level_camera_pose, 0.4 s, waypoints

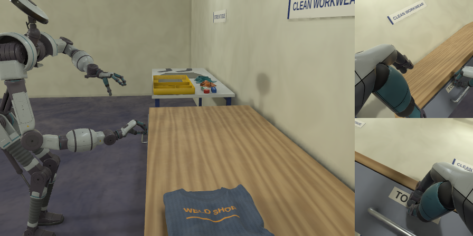R -225 683 1965, 79 48 38, 43 -88 20, 0, tips 21 50 153, 30 65 155, 6 59 152. L -444 436 2195, 52 82 -23, -75 57 34, 119, tips 21 14 152, 30 -129 154, 5 -130 155. Base. Camera 1417, 0 29 96, 100 0 0
R444671741579548538543412520000t500500500i500500500m500500500 L389609799552582477425557534119t500500500i500500500m500500500 B500500500

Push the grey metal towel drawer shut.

R439670740578549539544413521082t500451502i501553502m498558506 Lt500499500
